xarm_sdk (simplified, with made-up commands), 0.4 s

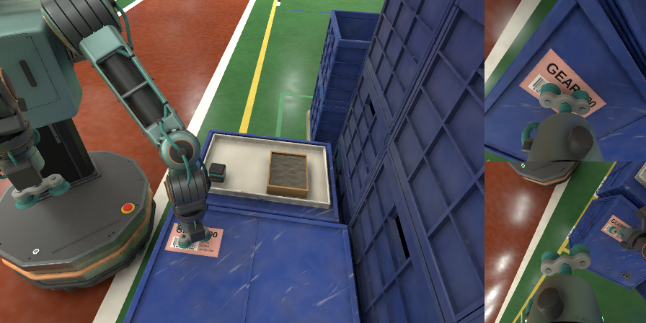R 511 12 760, 0 0 -100, 0 100 0, 40. L 591 229 524, 1 0 -100, 24 97 0, 0. Camera 950 86 1137, -58 44 -69, 59 81 3
right.set_servo_cartesian([510.8, 11.8, 759.9, 180.0, 0.0, -180.0])
right.set_gripper_position(850)
left.set_servo_cartesian([590.5, 228.8, 524.1, -179.8, 0.5, 166.2])
left.set_gripper_position(0)

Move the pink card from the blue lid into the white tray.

right.set_servo_cartesian([510.9, 12.1, 759.9, 180.0, 0.0, -180.0])
left.set_servo_cartesian([588.4, 230.8, 539.0, -179.9, 0.5, 166.2])
